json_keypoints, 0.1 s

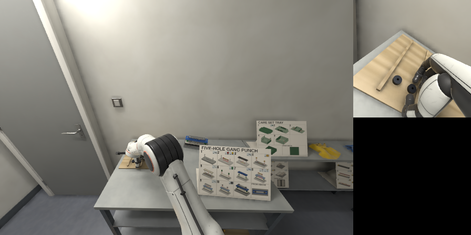R 753 230 7, 2 8 -100, 96 -29 0, 20, tips 24 38 155, 24 96 156, 9 62 105, -14 57 94, -30 56 84. Base. Camera 30 133 756, 85 -24 -46, -27 -96 0
{"arm": {"points": [750.1, 220.8, 126.4, 733.6, 235.9, 6.8, 771.9, 224.5, 6.8], "thumb": [24.3, 37.6, 154.5], "index": [23.9, 95.6, 156.3], "middle": [9.2, 62.1, 104.9], "ring": [-13.9, 56.8, 93.7], "little": [-30.1, 55.6, 84.3]}, "base": [0.0, 0.0, 0.000]}

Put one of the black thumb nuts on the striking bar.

{"arm": {"points": [749.8, 220.8, 124.9, 733.5, 235.9, 5.4, 771.4, 224.5, 5.3], "thumb": [24.8, 37.5, 155.0], "index": [24.3, 96.0, 156.5], "middle": [9.2, 62.2, 105.1], "ring": [-14.0, 57.0, 93.9], "little": [-29.7, 55.5, 84.1]}, "base": [0.0, -0.1, 0.000]}
